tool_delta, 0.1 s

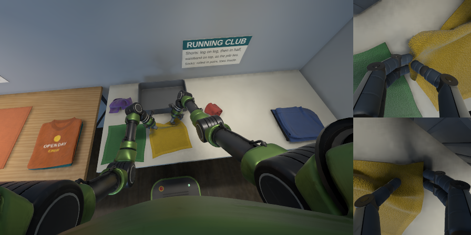R 3 920 486, 1 100 2, 73 -2 69, 40, tips 0 -29 146, 12 28 147, -12 28 147. L -177 880 409, -2 99 13, 91 7 -40, 0, tips 0 6 141, 12 -8 144, -12 -9 144. Base. Camera 1739, 0 88 48, 100 0 0

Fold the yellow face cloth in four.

R499500503501499500499t500500500i500500500m500500500 L500500500t500479487i500519490m500520490 B500500500
